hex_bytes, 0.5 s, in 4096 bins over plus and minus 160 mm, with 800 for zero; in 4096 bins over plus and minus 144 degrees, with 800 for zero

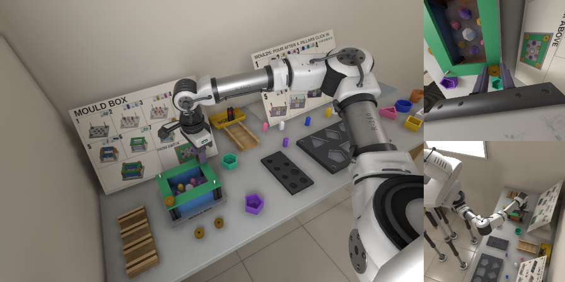R -93 493 471, 0 100 0, -55 0 84, 25. Base. Camera 597, -7 67 74, 99 11 0

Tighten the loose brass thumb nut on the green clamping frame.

800800800800800814A2A800800800
